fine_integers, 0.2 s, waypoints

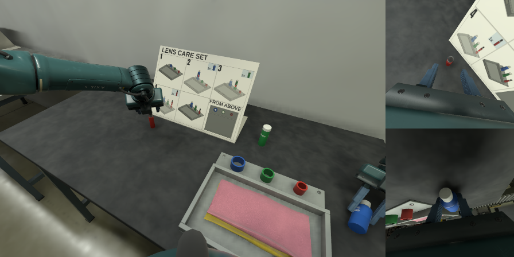R 323 -448 20, -45 49 -75, -74 -68 0, 34. L 655 161 121, 56 12 -82, 21 -98 0, 54. Base. Head 0 41. Camera 114 0 500, 75 0 -66, 0 -100 0
32276,-44836,2045,-24698,10818,9390,3429,65504,16128,12062,-29234,-3115,-9196,5438,0,0,0,-14,7154

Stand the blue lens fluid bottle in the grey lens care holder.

32360,-44644,5264,-24707,10800,9306,14,65494,16128,12067,-29236,-3116,-9198,5439,3,19,0,-13,7153
